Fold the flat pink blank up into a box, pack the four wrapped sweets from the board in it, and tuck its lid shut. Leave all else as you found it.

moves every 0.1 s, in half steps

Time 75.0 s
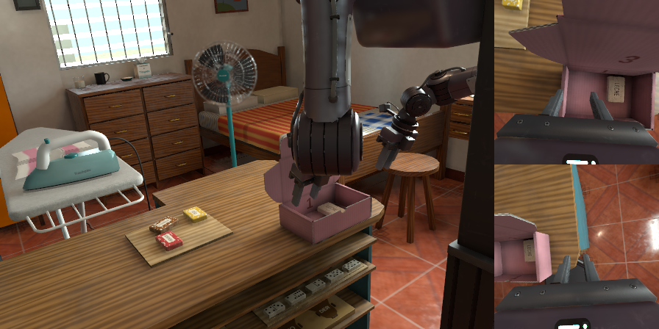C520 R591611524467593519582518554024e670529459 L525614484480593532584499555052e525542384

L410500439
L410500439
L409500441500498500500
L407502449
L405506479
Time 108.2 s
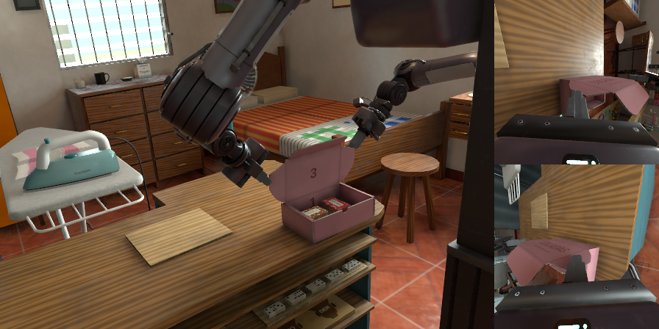C520 R567599526436572475554566552000e658532488 L505599486548573549570434529000e482524382

R511502463 L532502478
R502502458 L538502484
R492502460 L539502494
R484502462 L538502502
R476502467 L536500510
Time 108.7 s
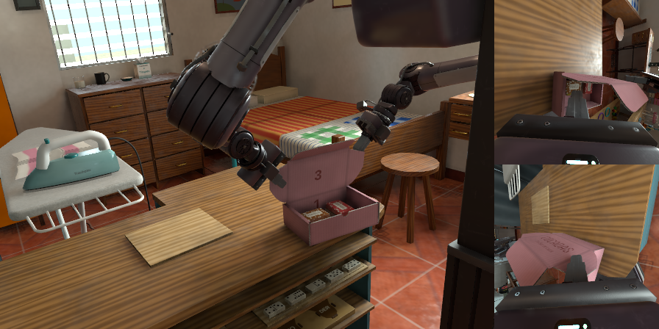C520 R566599516435572476554566552000e661533482 L515600483548573549570434529000e485525379

R478500477 L527498509
R499494506 L495496502
R521492534 L461492493
R520488553 L444488502
R504486556 L446486517
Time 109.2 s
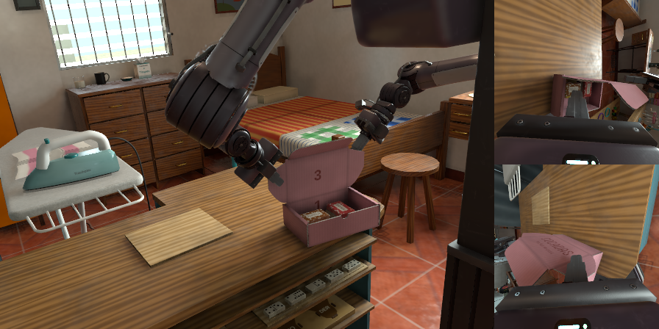C520 R566598520435572476554566552000e660532485 L511599484548573549570434529000e484524380

R498490538 L468490515
hold
hold
hold
hold
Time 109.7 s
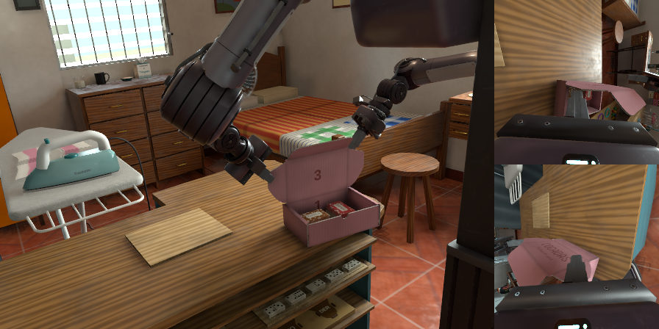C520 R566597525435572475554566552000e658532488 L507597486548573549570434529000e483524382

L500500500
R517502502 L490500497
R548504503 L473502486
R572508488 L461502484
R580516468 L459500492500502500500
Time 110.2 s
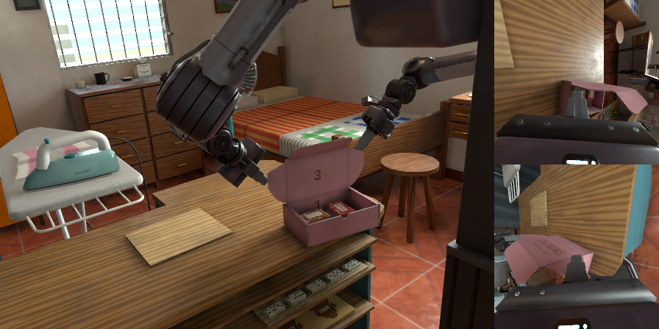C520 R575598525436572475554566552000e664530486 L502598485548573549569434529000e481522381

R571524442 L459500505502504501500
R550532422e537490434 L463502519502506501500
R530538409 L475502518
R515542406 L488500510
R508544407
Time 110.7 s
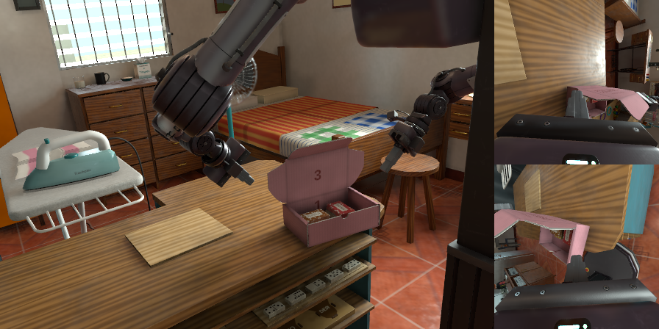C520 R586607504435572475554566552000e673526469 L493599488550572548571434526000e479522388

R502546406
R497548406 L501498498
R495550407
R478550416
R452548432
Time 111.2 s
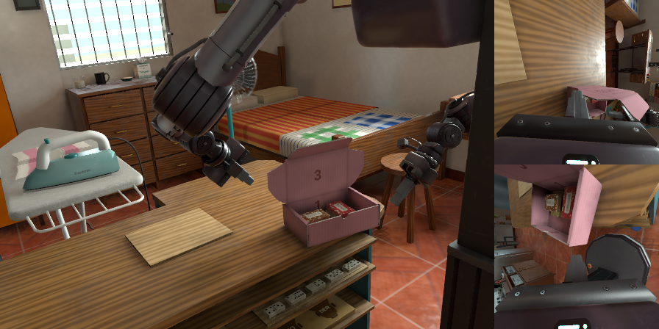C520 R584621479435572475554566552000e672527454 L493598488549572548571434526000e479522388

R435538457
R431528484
R444518511
R468508531
R485500542
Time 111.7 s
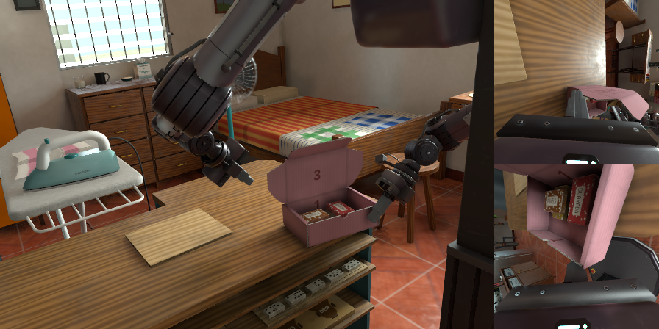C520 R568628477435572475554566552000e661535455 L493599488550572548571434526000e479522388

R490498545
R489498542
R488500539
R503492524
R531476493
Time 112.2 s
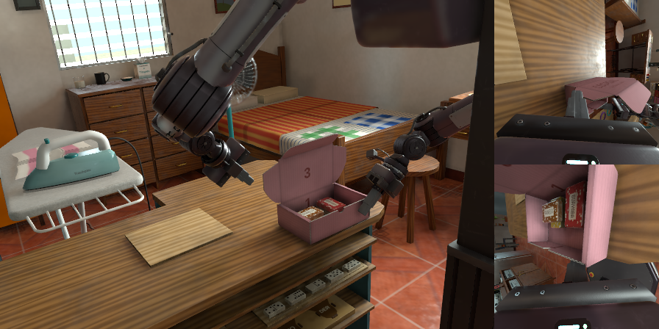C520 R566627488435572475554566552000e658537462 L493599488550572548571434526000e479522388

R557462490
R572452513
R570444543
R559444560
R532448573499502502500
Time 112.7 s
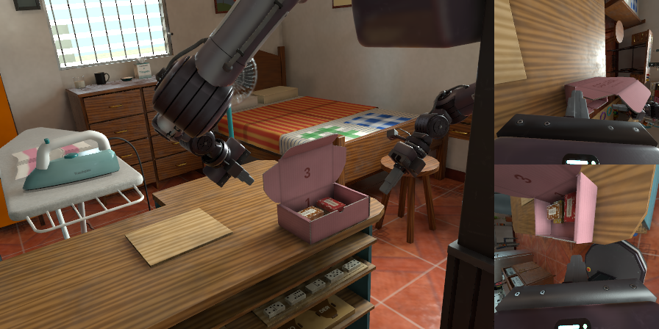C520 R583614494436573476554566553000e671528463 L494598488549572548571434526000e479522388

R497456584
R473460590500502500500
R465464592
R462466590500502500500
R462466589
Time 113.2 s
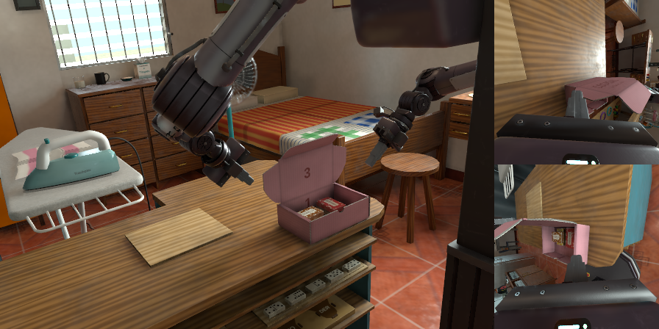C520 R577604519435572477555566551000e665531479 L493599488549572548571434526000e479522388

R466468582500502500500e452510561
R472472571
R479480548500502500500
R492490520
L502498496
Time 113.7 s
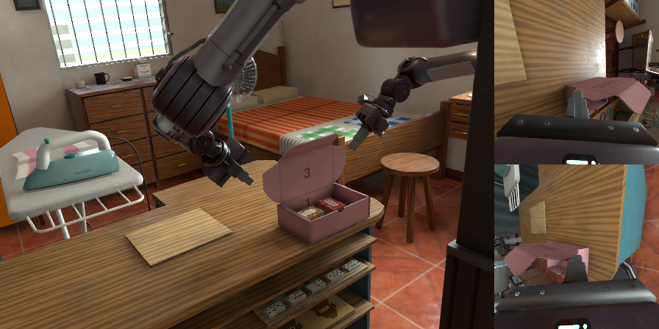C520 R571598535434572478556566550000e657531491 L493599488549572548571434526000e479522388

hold
hold
R491500486502498501500 L519500494500498500500
R483500476502494501500 L536500492500494500500
R482498475 L534498495
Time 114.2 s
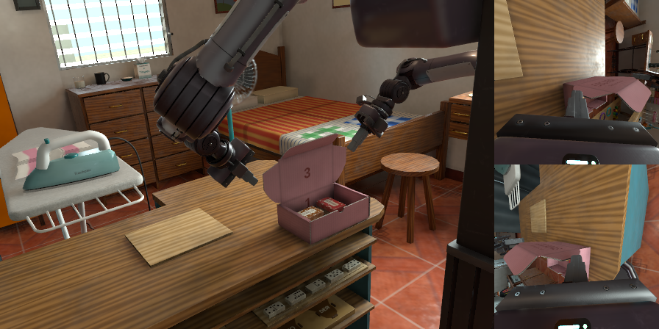C520 R569598532435572477555566552000e657532490 L497599487549573549570434528000e480523385

R485496481e497498505 L521498502
Re501496507 L511498506
R498500499500500500500
R500500500
R501498498
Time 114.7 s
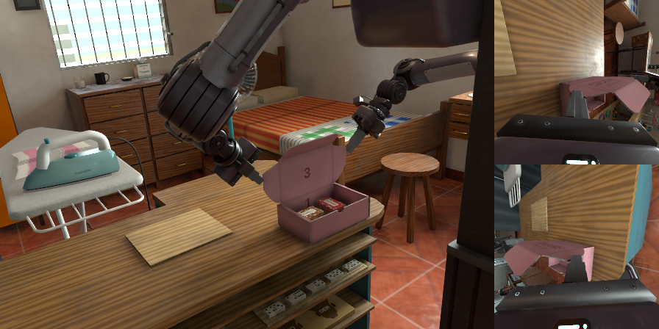C520 R567598530435572476554566552000e657532491 L500599488548573549570434528000e481523385

L502498496
hold
hold
R501498498 L502498496
hold
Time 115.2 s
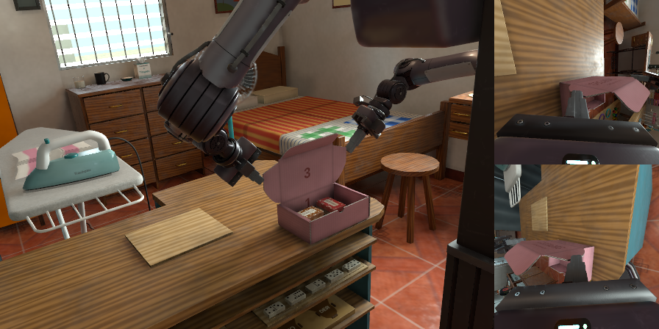C520 R567598530435572476554566552000e657532490 L500598488548572549570434528000e481523385

hold
hold
R498498495 L506500501
R494498490 L512500504
R493502487 L514500503
R493502483 L518502500
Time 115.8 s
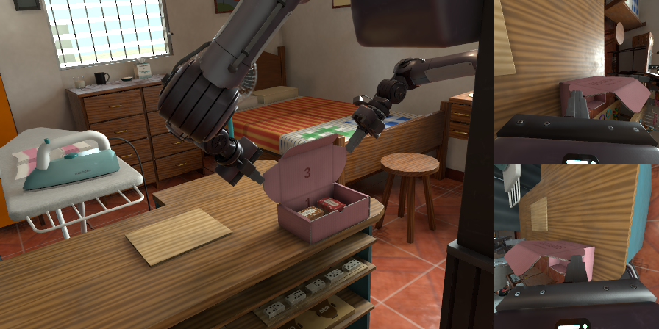C520 R567598530435573477555566552000e657532490 L501598488547573549570435529000e481523384

R495504479 L522502496
R495504475 L527504492
R501504469 L532504487
R501504464 L533504484499502497500
R496506460 L541506487
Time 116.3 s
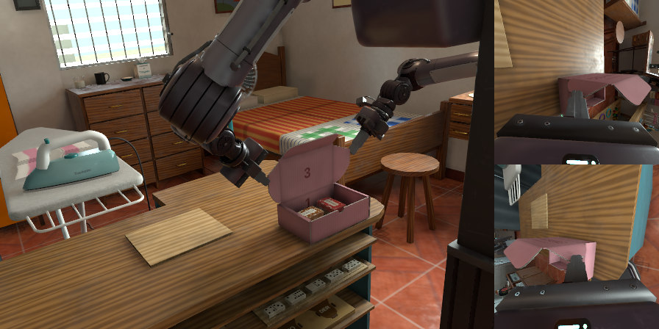C520 R568598526435572477555566552000e660532486 L504599485547573549570435529000e482523381

R489506456 L545506492
R484508458 L547506497
R479506462 L544506503
R476504467 L540504510
R479500475 L530500511
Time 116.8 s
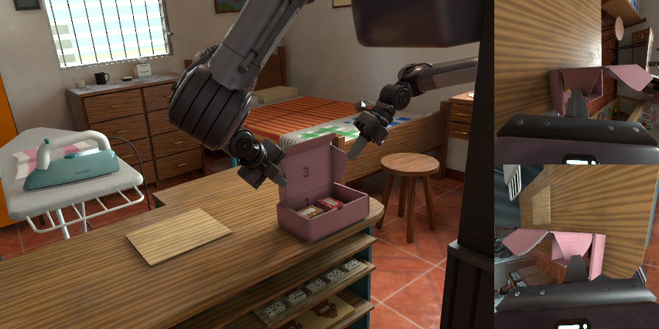C520 R564599516435572476554566552000e660533481 L514600484549573549570434529000e486525380

R498496504 L498496504
R520492535 L463492497
R516490556 L444488507
R502488557 L447486520
R498492538 L467492516
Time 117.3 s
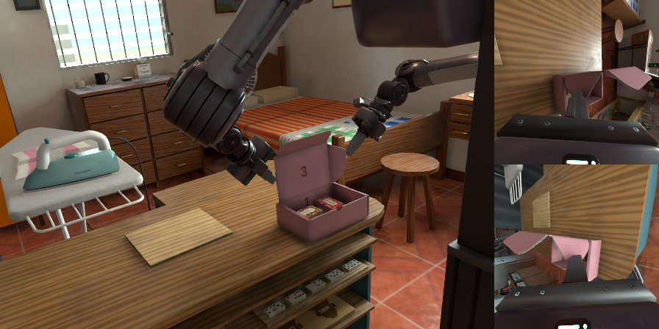C520 R565597524435572476554566552000e658533487 L507598487548573549570434528000e483524383

hold
L502498496
hold
R501498498
R480498503496506498500 L506500523498498499500
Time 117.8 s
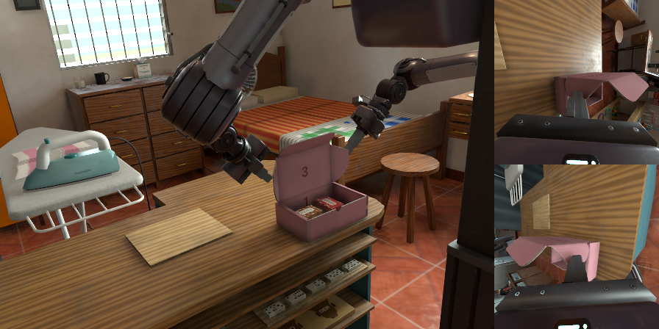C520 R565597526435572476554566552000e658532488 L505597487548573549570434528000e482524383

R455498508491514495500 L513498557494494495500
R452498502493512496500 L522498557495494493500
R464500488 L526500532
R482500479 L528502508
R492500476499500502500 L524500497
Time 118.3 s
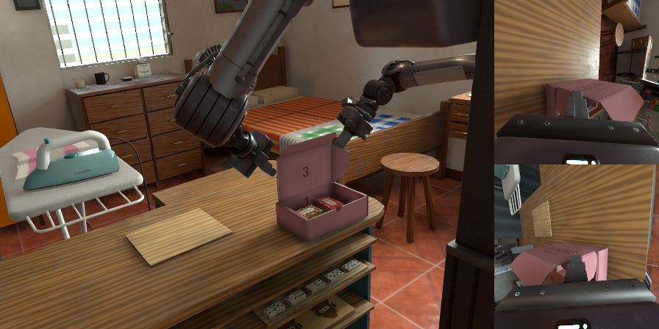C520 R555597526435573478560566545000e652535488 L509598498549573548567433533000e484528392

R499502477 L524502492
R503504477 L523504487
R511510465 L528510476
R521518452 L537518460
R524528445 L540528453
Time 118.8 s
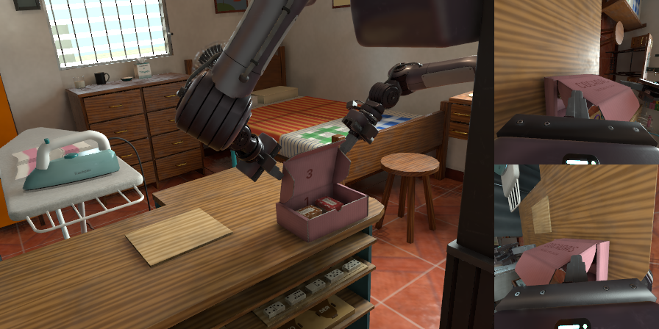C520 R559599519435573478559567545000e656535483 L514599492549573548567433533000e486528387

R522536446 L539536455
R519542451 L537544460
R515548458 L534548466
R510548464 L530550473
R506548471 L525548479
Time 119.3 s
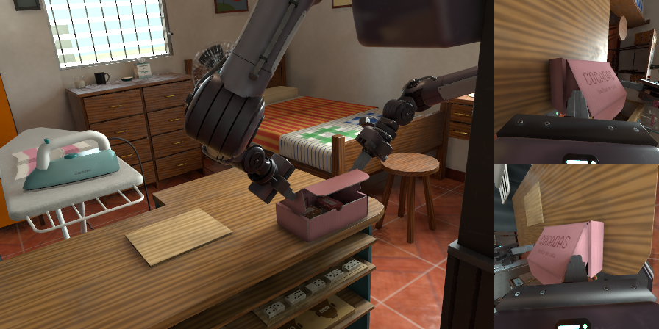C520 R565610509435573478560567545000e660534475 L520611481549573548567433533000e490529380

R503540477 L521540486
R500528482 L516530490
R502506492 L507508495
R505484503 L494486495
R522468514504496502500 L472484490498504499500
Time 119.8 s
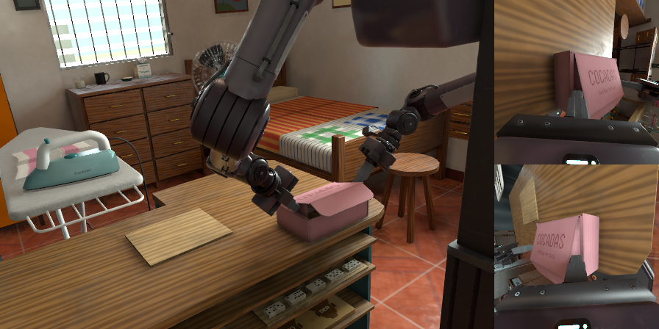C520 R567615507435572478559567545000e660535474 L521615479549572548567433533000e491530380

R543466522509490505500 L449498485496510500500
R538474518507490504500 L457502487496510500500
L481502492
hold
R502500496
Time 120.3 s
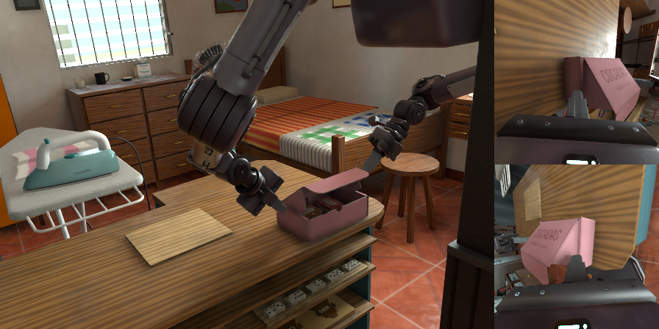C520 R573610511435572477556566551000e665531476 L513615477552574543568434531000e487528382

R502498496502500501540 L501498498
R499482493498510499540 L490504519496500498500
R496460486492524494540 L474510550494500495500
R494448481489530492540e517496450 L463512571490498493500
R495444479489532492540 L457514581486498493500
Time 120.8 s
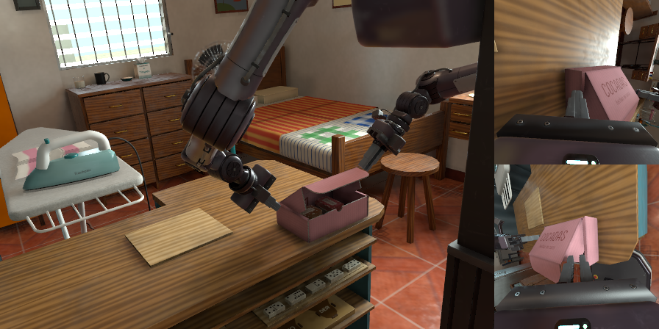C520 R572602508435574483564566539018e668530469 L509617486554574541566433534000e486530395

R495444479489534492527 L479514584488500493500
R493444478489534494500 L513512579491500495500
R485448472489534494500 L551514567
R476456465489534492500 L575512555
R455472456489530492500 L580508537
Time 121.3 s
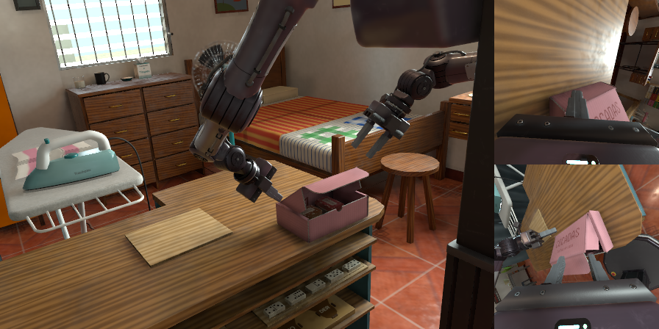C520 R569589503436577495576564512045e670529456 L513621506557574535563433539000e491532421

R435488448489526494500 L569504518
R421500445489524494500 L543502504
R415504442489524494500 L516500499
R417506443491524495500
R420506442491522495500 L501498498
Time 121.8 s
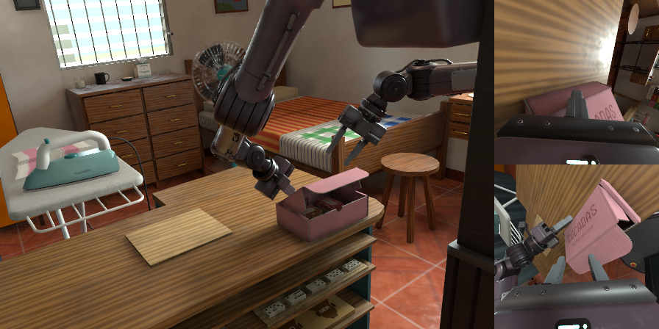C520 R547588488441581503579558483045e657534444 L525622510557574536563433539000e496534421

R438518442491518495500 L501498498498500499500
R458530446495514497500e485510512
R487542457496510498500e499504515 L503498499500500500500
R507550470e506498505
R512546481
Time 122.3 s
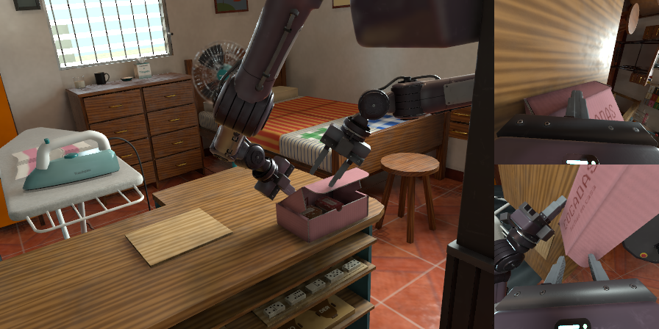C520 R538597475444583505578555471044e653536445 L525622509557574535563433540000e496534421

R509540491
R502532501
R495522509
R493516514
R490514519
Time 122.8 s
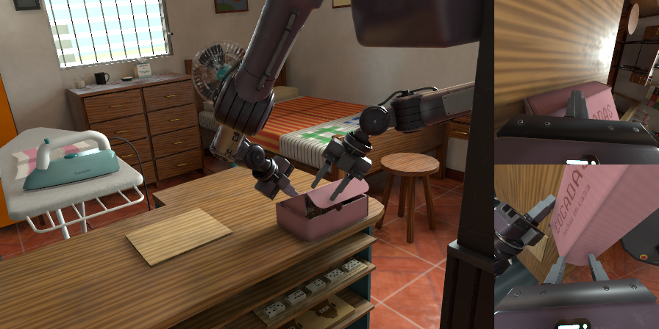C520 R537605475444583504578555471045e651537445 L525622510557574535563433539000e496534421

R488512523
R486508522
R489504521
R492502520
R493502512
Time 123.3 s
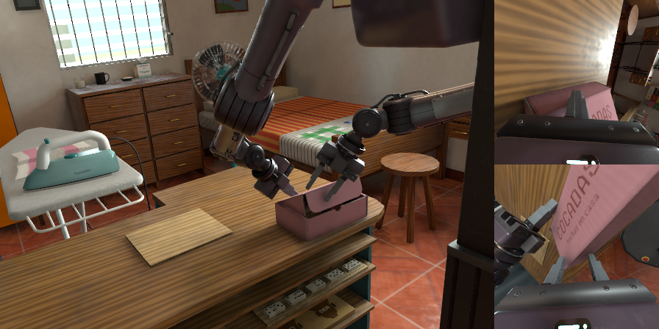C520 R535607480444583504579554471045e647539447 L525622510557574536563433539000e496534421

hold
hold
R495508504504504502500
R493518505504506502500
R495526502502504501500
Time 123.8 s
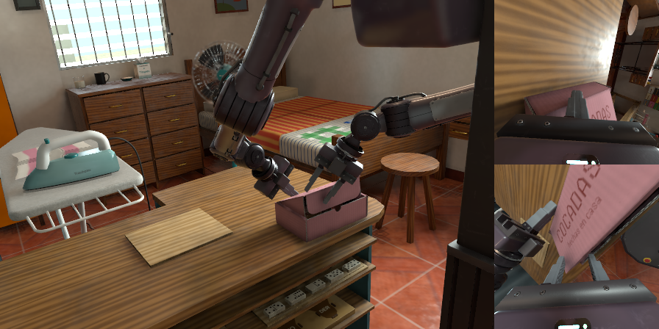C520 R534610480444583506578555469045e646539447 L525622510557574536563433539000e496534421

R499528502
R500518500
hold
R501502503502500501497
R501500503502500501496
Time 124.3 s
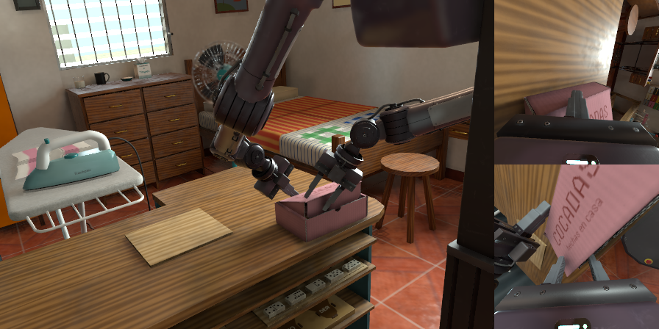C520 R534614480444583506578555469045e645539447 L525622510557574536563433539000e496534421

R501500503502500501508
hold
hold
hold
R501500503
